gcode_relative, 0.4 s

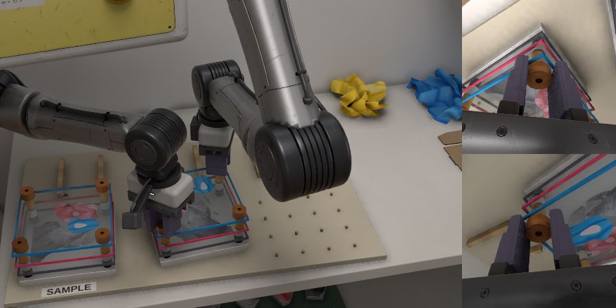R 96 -243 903, 0 0 -100, -88 48 0, 24. L -30 -105 903, 0 0 -100, 75 66 0, 24. Base. Camera -801 46 1628, 76 -26 -60, -33 -94 0

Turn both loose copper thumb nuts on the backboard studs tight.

T1 G91 G1 X-0.1 Y-0.4 Z0.9 A0.1 B-0.1 C-0.2 S38.0
T2 G91 G1 X0.4 Y-0.9 Z1.0 A0.0 B0.1 C-0.3 S38.4
